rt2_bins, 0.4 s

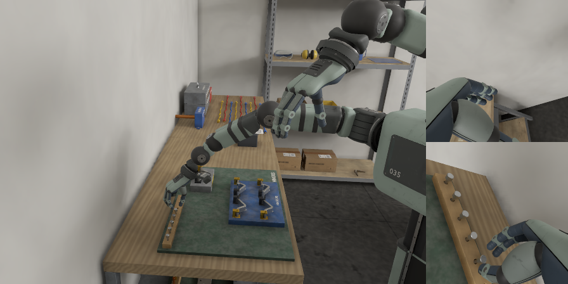R 606 -517 929, 1 0 -100, 100 -9 1, 20, tips 13 23 104, 20 55 105, 6 55 105, -8 34 55. L 567 58 1415, 0 0 -100, -100 0 0, 81, tips 13 10 103, 18 -89 104, 3 -89 105, -11 -90 102. Base. Camera 951 507 1613, -40 -84 -38, -90 43 2

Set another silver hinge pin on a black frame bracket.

0 128 129 119 128 128 126 207 128 130 128 128 126 128 128 125 128 128 128 128 128 128 128 128 128 128 0 128 128 128 128 128 128 128 128 128 128 128 128 128 128 128
